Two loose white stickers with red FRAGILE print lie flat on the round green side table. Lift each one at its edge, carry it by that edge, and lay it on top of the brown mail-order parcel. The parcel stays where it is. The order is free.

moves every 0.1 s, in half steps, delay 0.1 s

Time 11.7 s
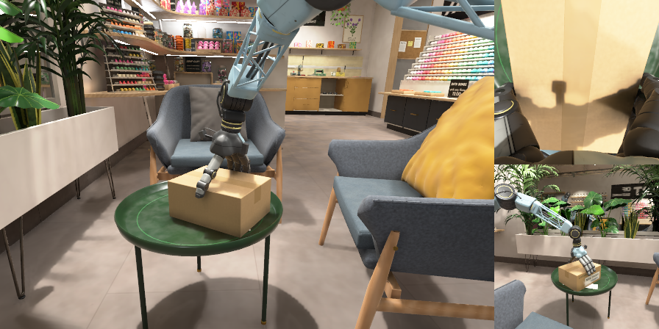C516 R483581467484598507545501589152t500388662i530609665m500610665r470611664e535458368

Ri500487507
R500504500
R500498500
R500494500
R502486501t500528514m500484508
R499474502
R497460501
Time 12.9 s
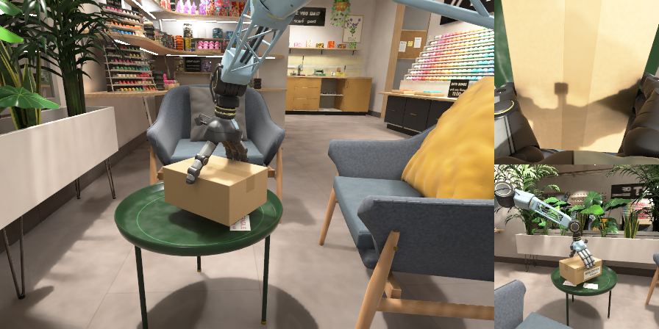C516 R478570466485598510557500582152t500388662i530609665m500609665r470611664e533454364

R464494490500536500500
R465494493502538501500
R463496492502538501500t500526513i500486507m500482509
R463496492500536500500
R465494493500536500500
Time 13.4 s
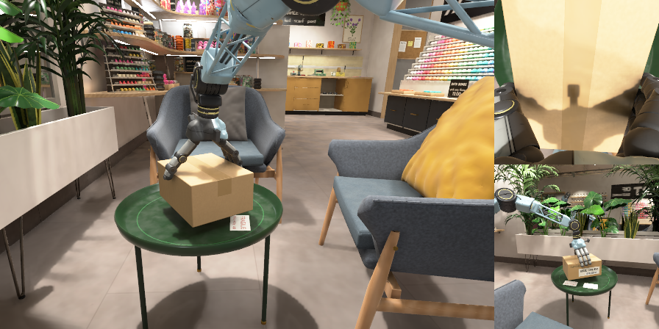C516 R469570464490598514582500557152t500388662i530609665m500609665r470611664e526461358

R464494490500536500500
R464494490500536500500
R465498493500538500500
R465500493502538501500t500525512m500481509
R466510491502532501500
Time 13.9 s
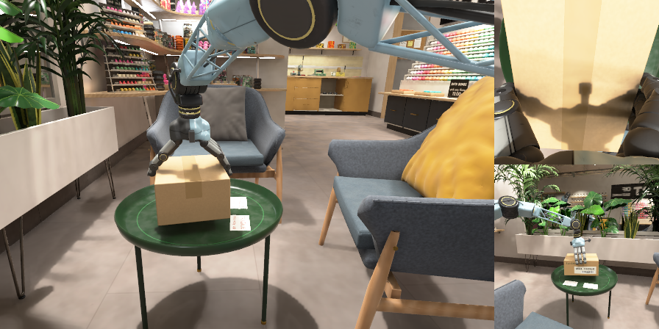C516 R458571462497599517598500520152t500388662i530609665m500609665r470610665e520473355

R469524493500522500500
R479536497500512500500
R489538498
R497528498501500503500
R500518500
